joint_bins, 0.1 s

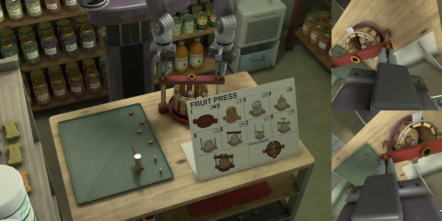R joints -30 28 35 94 1 22 -128, 384 -1 1085, 1 1 -100, 39 92 1, 9. L joints 3 33 30 91 1 25 129, 457 209 1084, 1 -1 -100, 74 67 0, 9. Torso joints 939. Base. Camera 1646 -447 2173, -68 25 -69, 34 94 1

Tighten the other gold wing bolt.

128 129 127 128 126 129 176 0 128 129 128 127 128 129 83 0 128 128 128 128
